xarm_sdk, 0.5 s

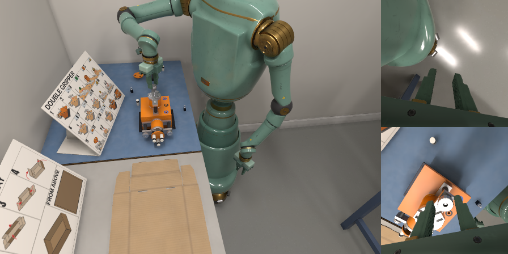R 359 -132 979, 0 1 -100, -95 -31 -1, 33. L 73 282 483, 0 0 -100, 2 100 0, 30. Base. Camera 833 674 1638, -47 -52 -71, -77 64 3
right.set_servo_cartesian([359.2, -132.3, 979.2, -179.7, 0.2, -72.2])
right.set_gripper_position(258)
left.set_servo_cartesian([73.5, 282.4, 482.8, 179.9, -0.1, 179.1])
left.set_gripper_position(228)
base.move(0.0, 0.0, 0.0)

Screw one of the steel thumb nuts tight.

right.set_servo_cartesian([359.4, -133.1, 978.5, -180.1, -0.2, -7.0])
left.set_servo_cartesian([73.6, 282.3, 482.8, 179.9, -0.1, 179.1])
base.move(0.1, 0.1, 0.0)
